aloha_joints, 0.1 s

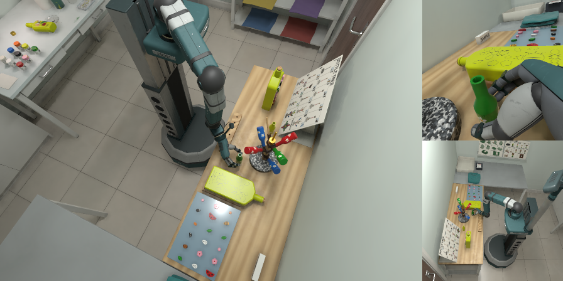R joints 37 96 94 -71 65, 492 -277 45, 79 9 -61, 12 -99 0, 51, tips 15 14 124, 21 79 126, 4 80 126. Torso joints 858. Base. Camera 578 -658 1163, -21 34 -91, 91 42 -6
[0.642, 1.683, 1.633, -1.237, 1.139, 0.53, 0.015, 0.014, 0.124, 0.021, 0.079, 0.126, 0.004, 0.080, 0.126, 0.858, 0.000, 0.000, 0.000]

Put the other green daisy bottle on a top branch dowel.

[0.643, 1.682, 1.634, -1.236, 1.138, 0.41, 0.015, 0.021, 0.124, 0.021, 0.074, 0.126, 0.004, 0.074, 0.126, 0.858, 0.000, 0.000, 0.000]
